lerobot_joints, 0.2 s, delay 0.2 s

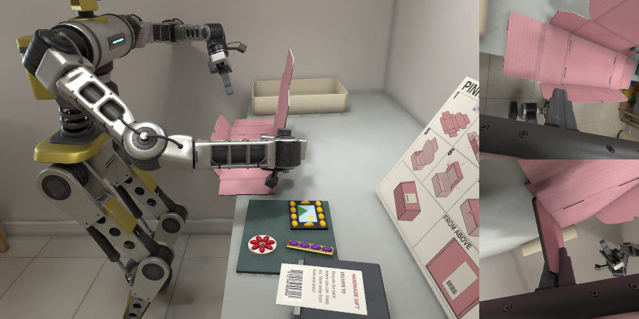R joints 49 25 -42 50 119 -80 96, 542 -99 846, -4 95 -30, -99 1 14, 3. L joints 62 74 -64 128 87 -65 51, 386 202 914, 25 -42 -87, -6 -91 42, 0. Torso joints 366. Base. Camera 511 -977 1230, -8 89 -44, 100 6 -6
{"right_j1.pos": 49.2, "right_j2.pos": 25.2, "right_j3.pos": -42.2, "right_j4.pos": 49.8, "right_j5.pos": 118.8, "right_j6.pos": -80.2, "right_j7.pos": 96.0, "right_grip.pos": 2, "left_j1.pos": 61.8, "left_j2.pos": 74.1, "left_j3.pos": -64.1, "left_j4.pos": 128.0, "left_j5.pos": 87.2, "left_j6.pos": -64.6, "left_j7.pos": 51.2, "left_grip.pos": 0, "t1.pos": 365.9, "forward.pos": 0.0, "left.pos": 0.0, "turn_left.pos": 0.0}

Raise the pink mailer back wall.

{"right_j1.pos": 49.3, "right_j2.pos": 25.1, "right_j3.pos": -42.2, "right_j4.pos": 49.5, "right_j5.pos": 118.8, "right_j6.pos": -80.3, "right_j7.pos": 96.0, "right_grip.pos": 0, "left_j1.pos": 61.0, "left_j2.pos": 70.2, "left_j3.pos": -63.8, "left_j4.pos": 119.9, "left_j5.pos": 89.9, "left_j6.pos": -63.1, "left_j7.pos": 45.3, "left_grip.pos": 0, "t1.pos": 365.8, "forward.pos": 0.4, "left.pos": 0.0, "turn_left.pos": 0.0}
